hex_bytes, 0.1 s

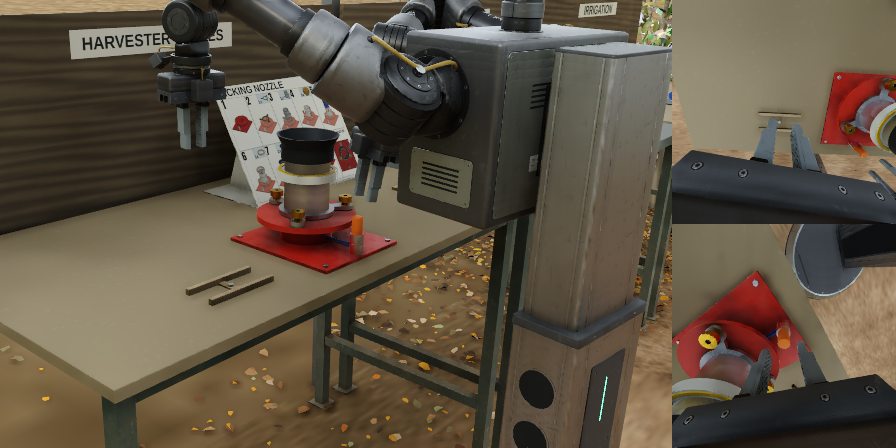R 73 432 1452, -15 99 -8, 50 1 -86, 36. L -244 315 1348, 0 100 0, 76 0 64, 20. Base. Camera 565, 1 33 95, 100 -3 0

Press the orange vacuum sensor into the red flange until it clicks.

8398126FF8148367FEABE800800800800800800D0B800800800
